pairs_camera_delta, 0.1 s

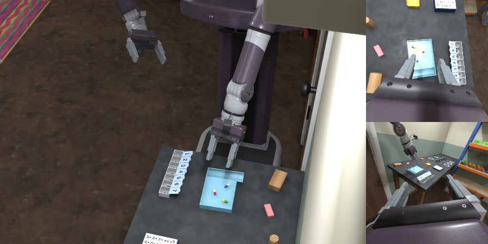R -116 -220 1871, 31 76 -57, -87 -1 -49, 94. L 113 116 1662, -26 94 23, -88 -33 34, 56. Camera 1379, -2 -71 -71

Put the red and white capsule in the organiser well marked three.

R: position x=+0 y=+0 z=+0 rotation rx=-0.1 ry=-0.1 rz=+0.0 | L: position x=-3 y=+12 z=+8 rotation rx=-1.0 ry=-3.7 rz=-4.7
